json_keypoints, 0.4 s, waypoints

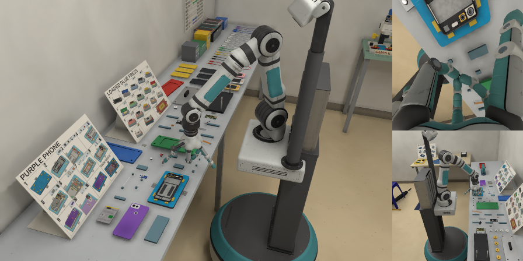R 370 216 56, 0 0 -100, 11 -99 0, 6, tips 0 -9 132, 109 -36 133, 7 9 133, -7 9 134, -108 -35 134. Base. Camera 19 1341 1033, 23 -79 -57, -96 -29 1
{"arm": {"points": [370.4, 216.1, 175.7, 368.9, 228.5, 55.7, 371.8, 202.8, 55.8], "thumb": [0.0, -9.3, 132.5], "index": [108.6, -35.6, 133.1], "middle": [7.0, 9.3, 133.1], "ring": [-7.2, 9.4, 133.6], "little": [-108.2, -34.9, 133.5]}, "base": [0.0, 0.0, 0.000]}

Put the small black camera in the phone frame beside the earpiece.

{"arm": {"points": [390.7, 293.4, 163.6, 391.0, 303.8, 43.5, 390.2, 281.8, 43.6], "thumb": [0.0, -7.9, 131.7], "index": [108.5, -35.7, 133.3], "middle": [5.6, 8.0, 131.6], "ring": [-5.2, 7.9, 132.0], "little": [-108.3, -34.9, 133.4]}, "base": [0.0, 0.0, -0.001]}
